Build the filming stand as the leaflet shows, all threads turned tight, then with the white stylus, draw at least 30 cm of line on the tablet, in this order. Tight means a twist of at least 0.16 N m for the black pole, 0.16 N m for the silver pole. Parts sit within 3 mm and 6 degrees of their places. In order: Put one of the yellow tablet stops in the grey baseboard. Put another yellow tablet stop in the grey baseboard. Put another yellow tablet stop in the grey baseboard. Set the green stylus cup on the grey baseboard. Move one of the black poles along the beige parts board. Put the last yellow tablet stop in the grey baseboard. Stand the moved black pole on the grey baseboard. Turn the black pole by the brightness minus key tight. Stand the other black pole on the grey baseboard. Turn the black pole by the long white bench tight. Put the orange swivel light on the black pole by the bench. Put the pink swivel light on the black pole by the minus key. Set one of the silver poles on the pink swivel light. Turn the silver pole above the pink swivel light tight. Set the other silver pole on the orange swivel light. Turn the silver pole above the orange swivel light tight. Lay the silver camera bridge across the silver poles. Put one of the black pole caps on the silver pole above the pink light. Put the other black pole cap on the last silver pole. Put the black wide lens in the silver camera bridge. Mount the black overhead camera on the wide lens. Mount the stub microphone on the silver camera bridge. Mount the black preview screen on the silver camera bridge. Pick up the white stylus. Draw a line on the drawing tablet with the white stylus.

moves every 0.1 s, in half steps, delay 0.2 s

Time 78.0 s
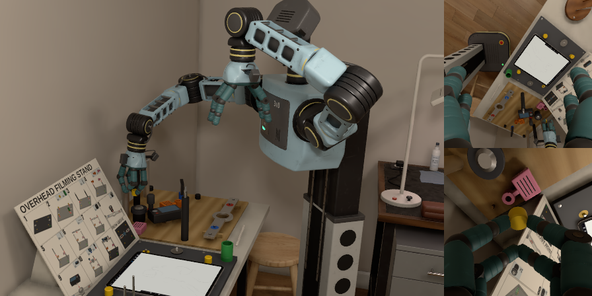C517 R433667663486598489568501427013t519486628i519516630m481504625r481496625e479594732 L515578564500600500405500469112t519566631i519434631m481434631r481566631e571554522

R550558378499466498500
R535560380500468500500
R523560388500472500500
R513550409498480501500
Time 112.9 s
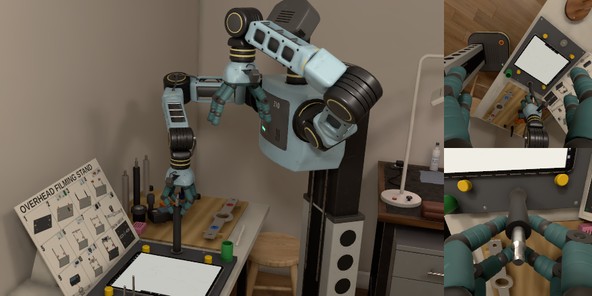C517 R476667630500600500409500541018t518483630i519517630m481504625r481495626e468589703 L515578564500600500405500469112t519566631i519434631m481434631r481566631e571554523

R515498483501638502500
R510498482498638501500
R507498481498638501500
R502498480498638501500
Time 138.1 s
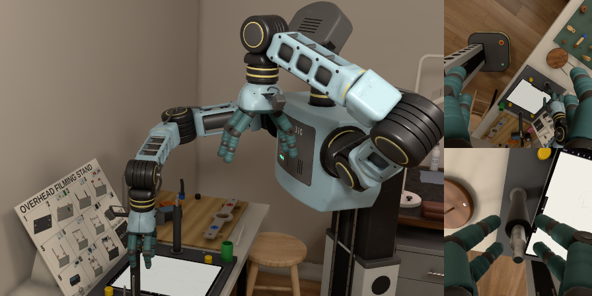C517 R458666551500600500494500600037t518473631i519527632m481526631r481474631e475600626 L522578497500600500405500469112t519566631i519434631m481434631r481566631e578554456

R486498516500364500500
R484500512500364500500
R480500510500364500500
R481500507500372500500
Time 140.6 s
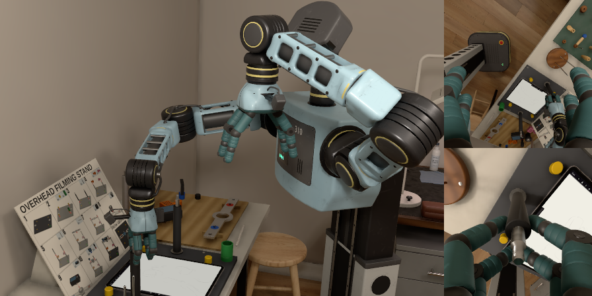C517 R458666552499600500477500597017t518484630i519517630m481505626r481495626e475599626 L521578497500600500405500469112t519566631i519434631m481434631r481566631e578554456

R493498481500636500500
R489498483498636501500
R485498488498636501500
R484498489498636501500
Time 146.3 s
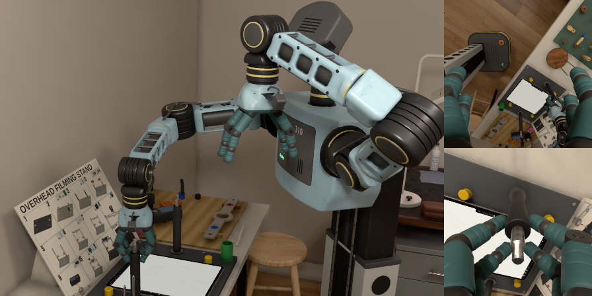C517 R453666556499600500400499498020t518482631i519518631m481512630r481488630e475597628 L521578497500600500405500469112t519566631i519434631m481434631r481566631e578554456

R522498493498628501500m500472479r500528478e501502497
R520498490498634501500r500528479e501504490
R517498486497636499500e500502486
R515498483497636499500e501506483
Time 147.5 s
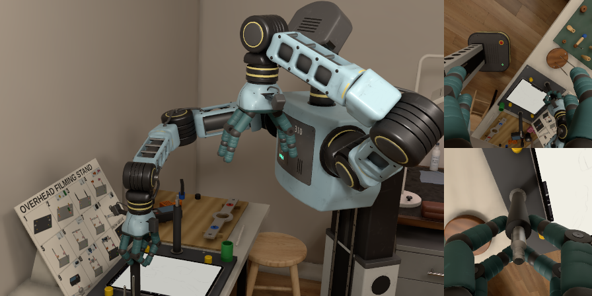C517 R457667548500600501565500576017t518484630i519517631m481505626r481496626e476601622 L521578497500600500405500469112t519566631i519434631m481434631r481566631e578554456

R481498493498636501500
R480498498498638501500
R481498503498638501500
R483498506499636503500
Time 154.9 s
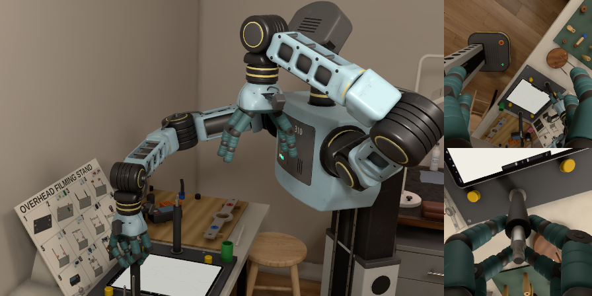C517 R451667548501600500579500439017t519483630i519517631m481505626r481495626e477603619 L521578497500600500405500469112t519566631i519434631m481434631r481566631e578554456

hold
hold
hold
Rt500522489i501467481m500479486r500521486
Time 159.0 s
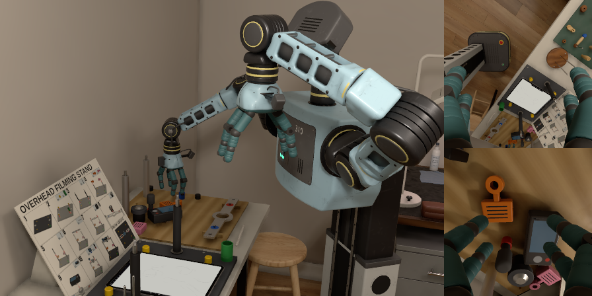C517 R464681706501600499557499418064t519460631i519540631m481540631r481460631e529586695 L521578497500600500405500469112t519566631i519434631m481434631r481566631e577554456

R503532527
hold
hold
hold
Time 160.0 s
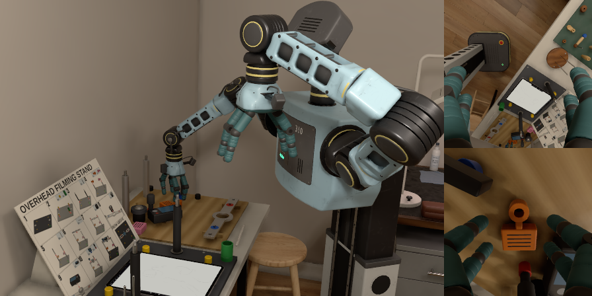C517 R464690716500600500557500418064t519460631i519540631m481540631r481460631e522590693 L521578497500600500405500469112t519566631i519434631m481434631r481566631e577554456

hold
R503518501498498501500
R503538501
R501544502
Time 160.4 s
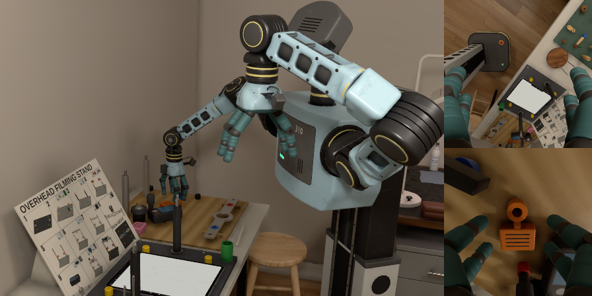C517 R465690715500600500557500418064t519460631i519540631m481540631r481460631e522590693 L521578497500600500405500469112t519566631i519434631m481434631r481566631e577554456

R503536501
R503520501
hold
hold
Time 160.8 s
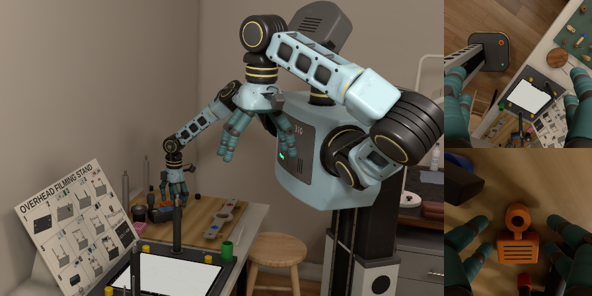C517 R465698716500600499558500419064t519460631i519540631m481540631r481460631e518593692 L521578497500600500405500469112t519566631i519434631m481434631r481566631e577554456

hold
hold
R502500499t500506500i500494500m500494500r500506500
Rt500512500i500488500m500488500r500512500
R502500499t500512500i500488500m500488500r500512500
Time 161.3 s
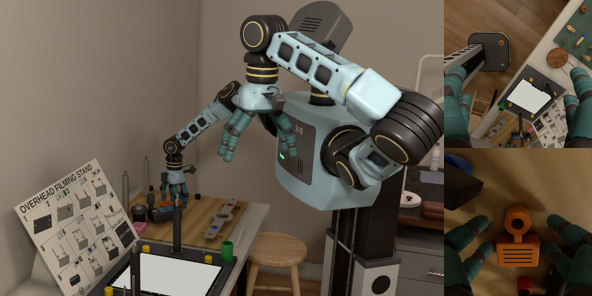C517 R465698716500600500558500419064t519460631i519540631m481540631r481460631e518593691 L521578497500600500405500469112t519566631i519434631m481434631r481566631e577554456

Rt500512500i500488500m500488500r500512500
Rt500512500i500488500m500501500r500499500
Rt500512500i500488500
Rt500511500i500488500r500499499
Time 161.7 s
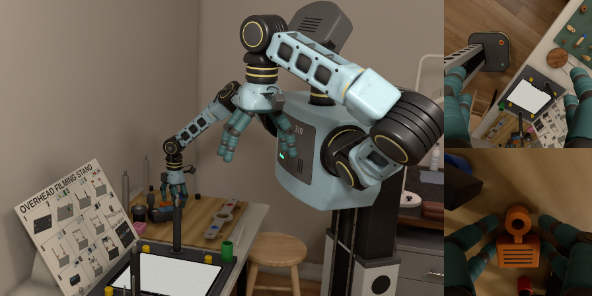C517 R465698716500600500558500419040t519472631i519529631m481533632r481467632e518593691 L521578497500600500405500469112t519566631i519434631m481434631r481566631e577554456

R502496499t500510496i500483493m500477494r500523494
R502474496500496500500t500525486i500460475m500451477r500548478
R502448492500488500500t500537472i500447449m500438454r500561455
R502414473500472500500t500538471i500448448m500439451r500561452
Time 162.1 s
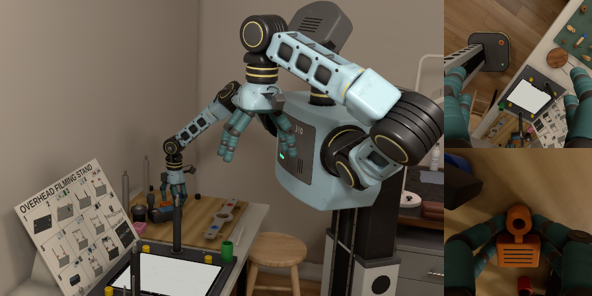C517 R465698716500600500558500419024t519481632i519521632m481535632r481466631e518593691 L521578497500600500405500469112t519566631i519434631m481434631r481566631e577554456

R500390452500454500500t500537473i500449449m500440452
R499382425500434500500e568464518
R498386404500416500500t501536475r500560453e561478513
R496400386498404501500e545482507
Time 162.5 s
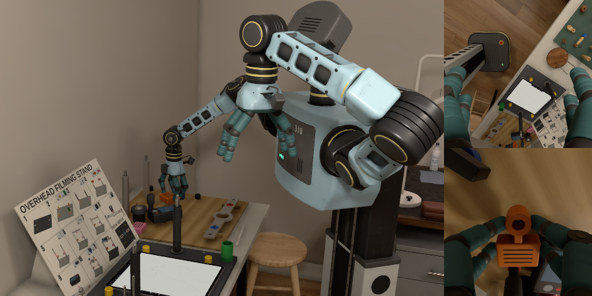C517 R465689713500600500566500425020t518483629i519519631m481531631r481469631e525588694 L521578498500600500405500469112t519566631i519434631m481434631r481566631e578554456

R495412377498396501500e527490504
R496424367500392500500
R496430363500390500500
R497438357499390498500
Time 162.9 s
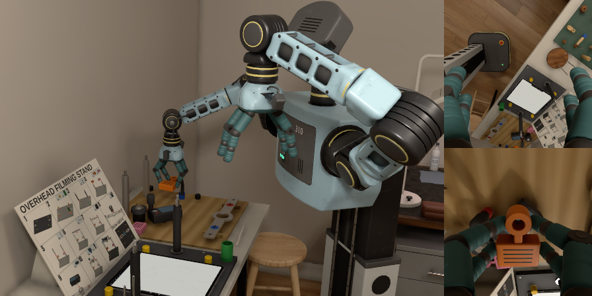C517 R463668694499600500596501473020t519483629i519519630m481531631r481469631e534584696 L521578497500600500405500469112t519566631i519434631m481434631r481566631e577554456

R496444356499392498500
R496450353499392498500
R496454353497392499500
R497458350497390499500
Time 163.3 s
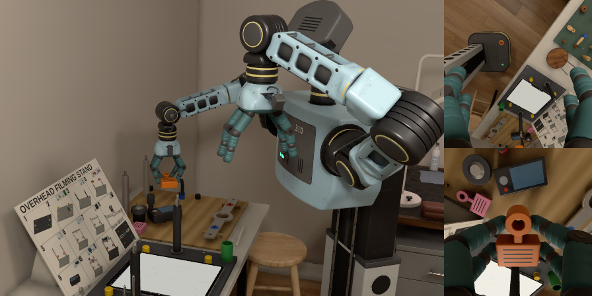C517 R462657670499600501593500538020t519483629i519519630m481531631r481469631e532584695 L521578497500600500405500469112t519566631i519434631m481434631r481566631e577554456

R497462350497390499500
R496466348500392500500
R496468348500392500500
R496472348500392500500
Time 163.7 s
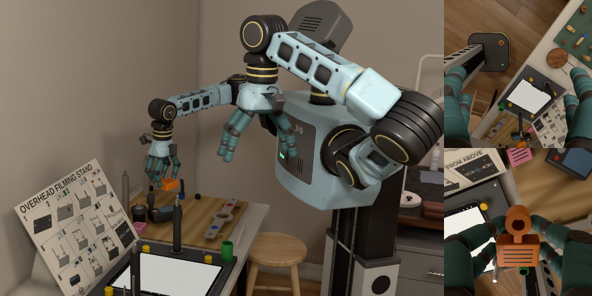C517 R460649644500600500550500587020t519483629i519519630m481531631r481469631e519587692 L521578497500600500405500469112t519566631i519434631m481434631r481566631e578554455

R495474351497392499500
R497478350497394499500e398514411
R497478350498394501500
R497482350500394500500
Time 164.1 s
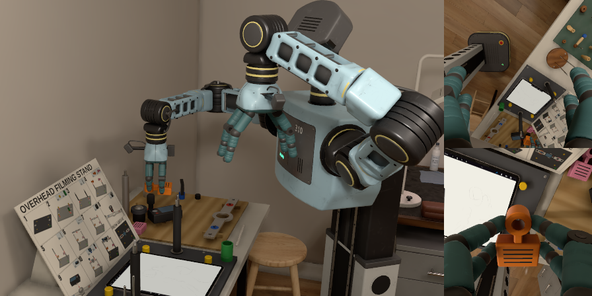C517 R459645621500600501494499600020t519483629i519519630m481531631r481469631e501592682 L521578497500600500405500469112t519566631i519434631m481434631r481566631e578554456

R494484350498394501500
R496492348498394501500
R496496348498396501500
R496502353498408501500
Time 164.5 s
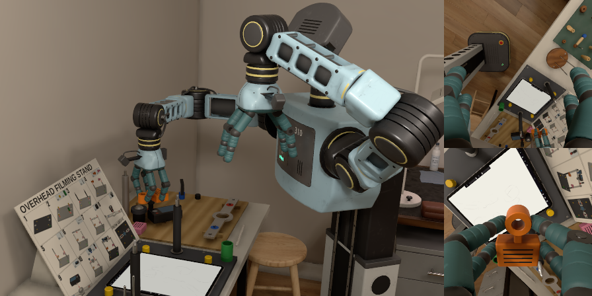C517 R457641591500600501429500571020t519483629i519519630m481531631r481469631e484593662 L521578497500600500405500469112t519566631i519434631m481434631r481566631e577554456

R497510365498422501500
R496520393498446501500
R499526427498468501500
R498520463497486502500
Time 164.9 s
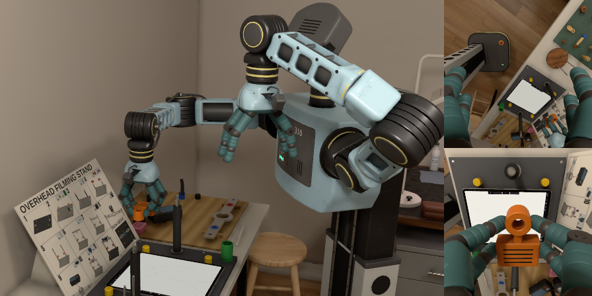C517 R456641565500600501402500520020t519483629i519519630m481531631r481469631e475594639 L521578497500600500405500469112t519566631i519434631m481434631r481566631e578554456

Rt500536476m500440451r500560452
Rt500534479i500450453m500441455r500559456
Rt500530483i500453461m500445464r500555465
Rt500525488i500458470m500450472r500550473
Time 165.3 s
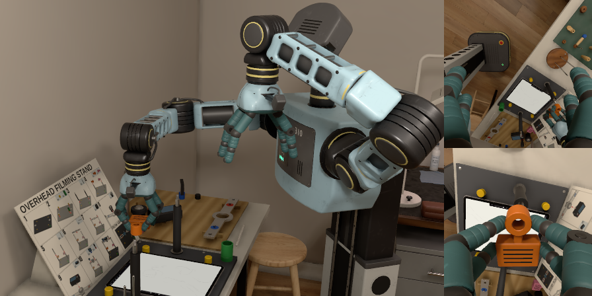C517 R455645555500600500400500505020t519483629i519519630m481531631r481469631e475595630 L522578497500600500405500469112t519566631i519434631m481434631r481566631e578554456

hold
Rt500526487
hold
R502498506
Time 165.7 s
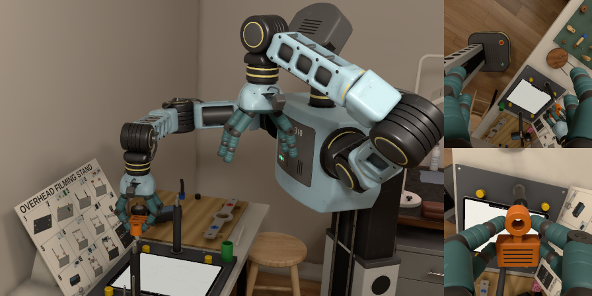C517 R455645555499600500400499506020t518482629i519519631m481531631r481468631e475595630 L521578497500600500405500469112t519566631i519434631m481434631r481566631e578554456

hold
hold
hold
R497506502504498500500
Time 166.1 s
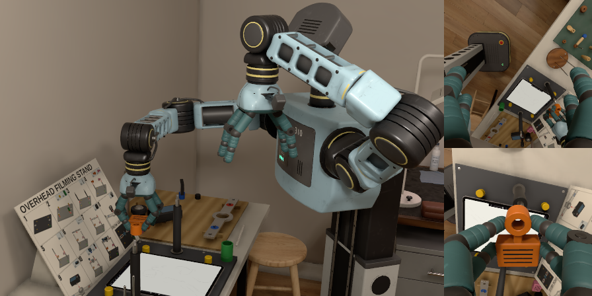C517 R455645556499600500400499506020t518482629i519519631m481531631r481468631e475595630 L521578497500600500405500469112t519566631i519434631m481434631r481566631e578554456

R495514503507498500500
R495516503507498500500
R498516501
R499518503
R502522503
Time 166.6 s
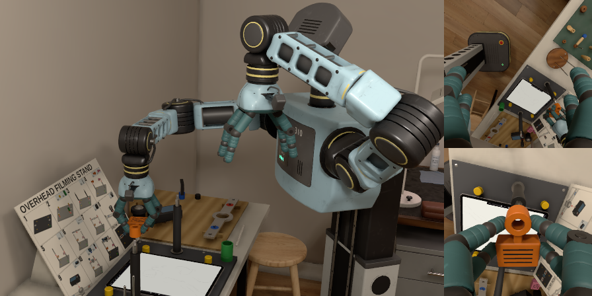C517 R454647556500600503400499505020t518482629i519519631m481531631r481468631e475595629 L521578497500600500405500469112t519566631i519434631m481434631r481566631e578554456

R502526503
R502528503
R501528502
R501528502
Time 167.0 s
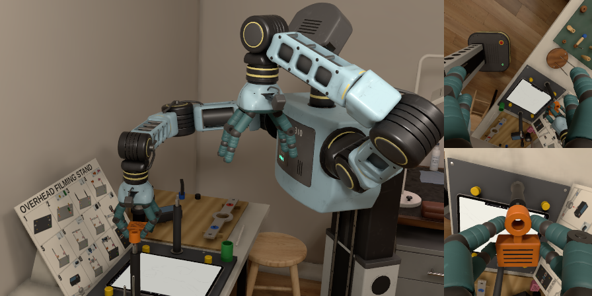C517 R454651556500600503400499505020t518482629i519519631m481531631r481468631e475597628 L522578497500600500405500469112t519566631i519434631m481434631r481566631e578554456

R501528502
R502526503
R502518503
hold
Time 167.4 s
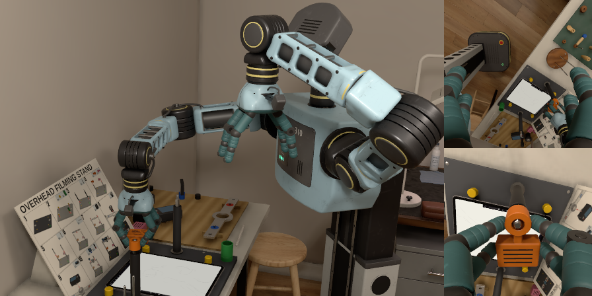C517 R454656556500600503400499505020t518482629i519519631m481531631r481468631e475599628 L521578497500600500405500469112t519566631i519434631m481434631r481566631e578554456

hold
R501500502t501521490i500464477m500457480r500543480
Rt500508498i500486495m500484497r500516497
R501498502t500499500i500501500m500501500r500499500
R501494502t500497500i500503500m500503500r500497500
R502482503t500495500i500505500m500505500r500496500
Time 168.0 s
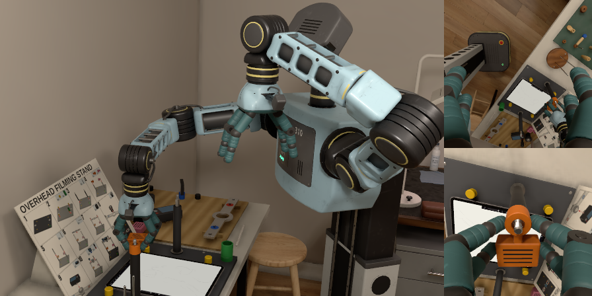C517 R454658556499600503400499505022t518481630i519519631m481532631r481467631e475600628 L522578497500600500405500469112t519566631i519434631m481434631r481566631e578554456

R501468509t500478501i500523500m500517500r500484500
R495460529t500466500i500534499m500528499r500471499
R491462556t500471501i500530500m500522500r500477500
R483470592497502499500i500518499m500510499r500490499
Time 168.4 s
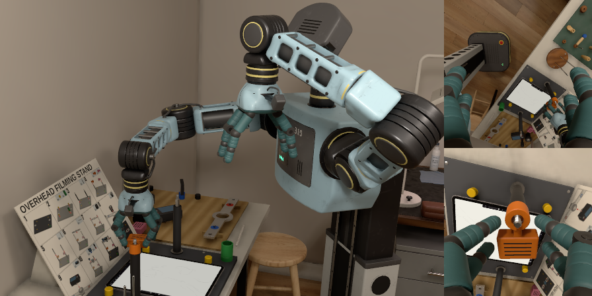C517 R454655557499600503400499505047t518468631i519531631m481542632r481458631e475599629 L521578497500600500405500469112t519566631i519434631m481434631r481566631e578554456

R477478617i500507500m500500499r500501500
R474486630496500498500m500497500
R475490628r500502500
R480496606499500498500
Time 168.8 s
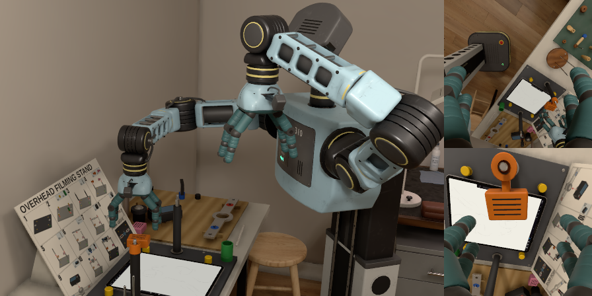C517 R451650572499600502400499505094t518445631i519555631m481556631r481443631e476596641 L521578497500600501405500469112t519566631i519434631m481434631r481566631e578554456

R486498578
R492500543
R497500518500500500500
hold
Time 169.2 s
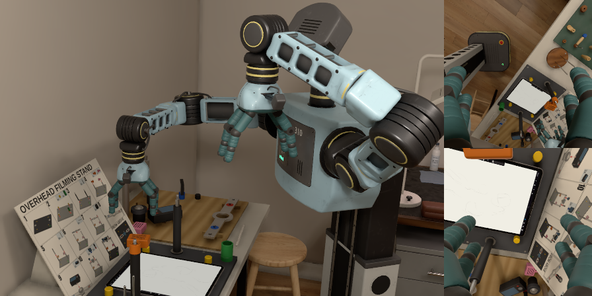C517 R447649590500600500400500505094t518445631i519555631m481555631r481445631e481595657 L521578497500600500405500469112t519566631i519434631m481434631r481566631e578554456

hold
R503498501
hold
hold
R503498501
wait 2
R503498501 B501496497
